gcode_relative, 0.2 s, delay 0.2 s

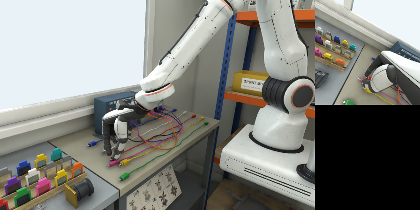R 493 361 51, 2 15 -99, 100 -9 0, 3, tips 22 48 177, 22 84 178, 9 62 106, -14 57 94, -31 56 85. Base. Camera 6 783 427, 56 -77 -30, -79 -60 6

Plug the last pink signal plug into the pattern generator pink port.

G91 G1 X-0.3 Y0.5 Z-9.0 A0.0 B0.0 C0.0 S3.1
